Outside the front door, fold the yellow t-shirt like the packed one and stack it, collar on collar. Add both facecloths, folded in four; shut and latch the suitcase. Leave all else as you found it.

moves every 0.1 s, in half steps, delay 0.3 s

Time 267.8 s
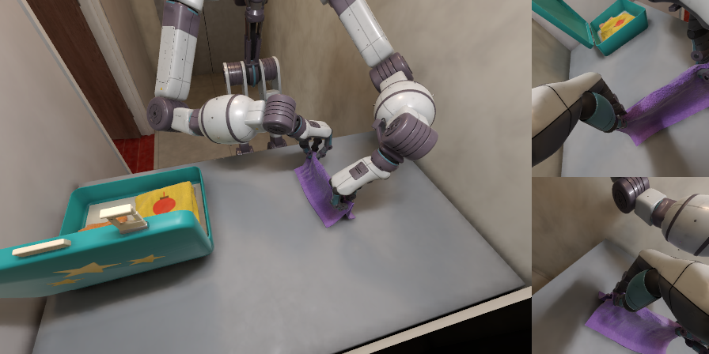C550 R546644401517598505593482531000t521543654i531561654m505561654e417630431 L562645352516599505593484532000t521455655i529436655m506437654e615603457

R498482500503500488500 L496482498505500488500
R498480500505500488500 L496480500505500488500
R496480500505500488500 L496480498505500488500
R492480497505500488500 L494480498505500488500
R492486497505500488500 L490486497503500488500
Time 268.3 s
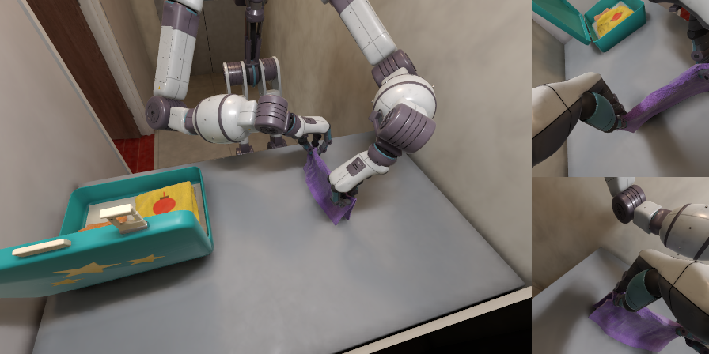C550 R546639400526596508591472531000t521543654i531561654m505561654e415631433 L561640352525597508591474531000t521455655i529436655m506437654e614599453

R490492495503500490500 L488492495503500488500
R484502495503500492500 L484502495503500490500
R477512492 L477512492503500492500
R471518490 L469520490502500494500
R467522490 L465522487502500494500
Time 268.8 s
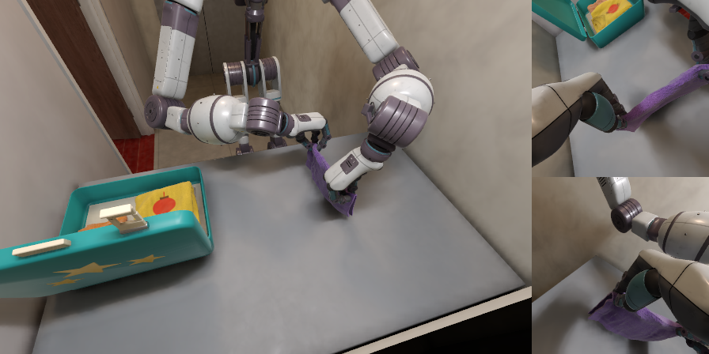C550 R544635400537592512587461529000t520543654i531561654m505561654e412632436 L560636351536593512588462530000t521455655i529436655m506437654e611595447

R467524490500500502500 L467522488500500494500
R471526492 L471524492500502496500
R475524492498500504500 L475526492
R478524492498500506500e487500511 L477526492500500498500
R478524492 L477526492
